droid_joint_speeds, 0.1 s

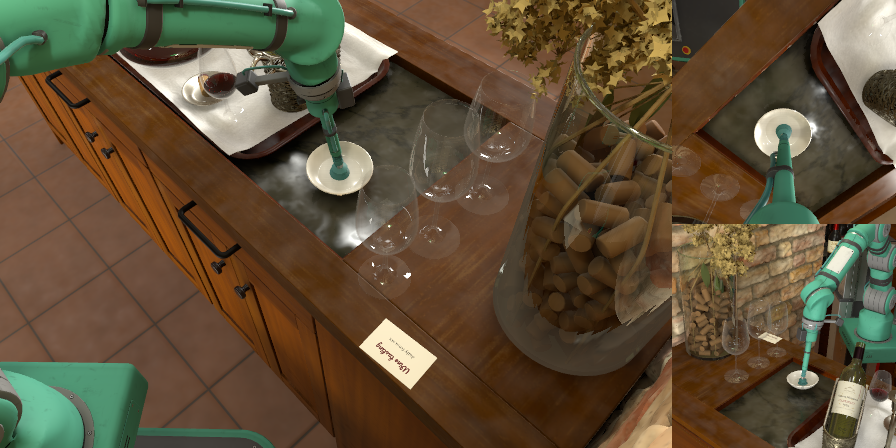R joints 43 12 21 86 -15 59 17, 489 -399 -1, 12 -11 -99, 96 25 9, 0. Torso joints 500. Camera -121 -445 680, 59 6 -80, 3 -100 -5

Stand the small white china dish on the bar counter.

[0.00, 0.05, 0.05, 0.00, 0.04, -0.12, 0.04, 1.00, 0.000]
